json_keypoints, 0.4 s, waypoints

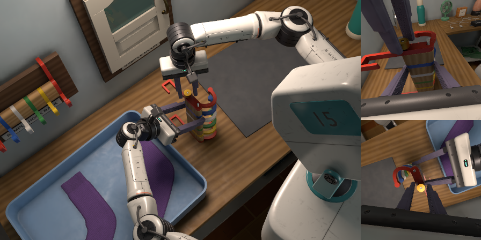R 542 -127 259, -1 0 -100, 71 70 -1, 35. L 519 -114 170, -24 -83 -50, -96 28 0, 73. Base. Camera 98 384 1331, 33 -34 -88, -81 -59 -8
{"right": {"points": [543.1, -126.6, 379.1, 522.8, -146.2, 259.3, 561.5, -107.9, 258.8]}, "left": {"points": [548.0, -14.4, 229.8, 474.4, -101.6, 170.4, 563.8, -127.2, 169.9]}, "base": [0.0, 0.0, 0.000]}

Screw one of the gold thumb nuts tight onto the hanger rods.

{"right": {"points": [542.6, -125.5, 379.3, 545.2, -152.8, 259.3, 539.1, -98.6, 259.3]}, "left": {"points": [547.1, -13.9, 229.7, 479.3, -103.0, 169.7, 559.6, -125.3, 170.0]}, "base": [-0.5, 0.0, 0.000]}
